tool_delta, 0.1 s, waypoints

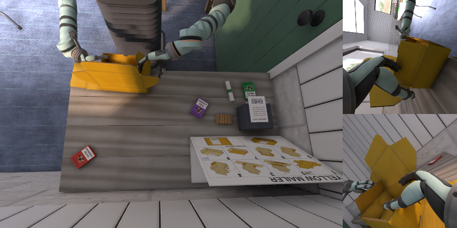R -230 667 344, 100 -1 -2, -2 -14 -99, 65, tips 20 2 106, 18 79 106, 5 81 105. L -38 624 298, -27 82 -51, 96 22 -15, 66, tips 13 0 105, 18 -78 105, 3 -80 105. Base. Camera 1500, 7 98 20, 100 -7 0

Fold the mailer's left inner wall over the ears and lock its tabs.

R496500499500500500495t493503500i500497500m499498499 L500500500500501500501t500500500i501496500m500501500 B500500500
